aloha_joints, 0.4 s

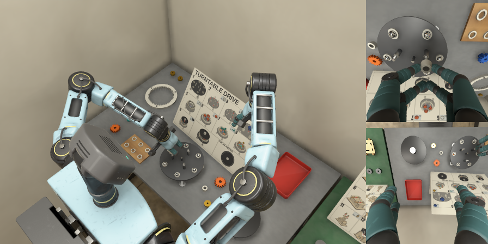R joints 123 16 -111 58 -57 98 128, 554 -119 379, 0 0 -100, 0 100 0, 112, tips 19 -66 131, 19 66 131, -19 66 131, -19 -66 131. L joints 98 52 -112 128 64 -72 -8, 437 161 129, 34 1 -94, -1 100 1, 15, tips 18 14 130, 19 -17 130, -19 -7 128, -19 5 128. Torso joints 673. Base. Camera -69 -455 1310, 42 45 -79, 70 -71 -4
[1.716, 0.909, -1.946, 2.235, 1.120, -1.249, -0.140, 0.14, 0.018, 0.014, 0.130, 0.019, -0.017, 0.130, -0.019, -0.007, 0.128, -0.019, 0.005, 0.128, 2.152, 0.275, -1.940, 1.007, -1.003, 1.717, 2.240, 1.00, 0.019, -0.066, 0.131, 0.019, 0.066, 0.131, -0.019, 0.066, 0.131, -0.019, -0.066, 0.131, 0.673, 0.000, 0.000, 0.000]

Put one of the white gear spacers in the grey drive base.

[1.706, 0.908, -1.950, 2.232, 1.106, -1.237, -0.142, 0.01, 0.018, 0.012, 0.130, 0.019, -0.010, 0.128, -0.019, -0.010, 0.129, -0.019, 0.009, 0.129, 2.152, 0.276, -1.939, 1.007, -1.002, 1.717, 2.239, 1.00, 0.019, -0.066, 0.131, 0.019, 0.066, 0.131, -0.019, 0.066, 0.131, -0.019, -0.066, 0.131, 0.673, 0.000, 0.000, 0.000]
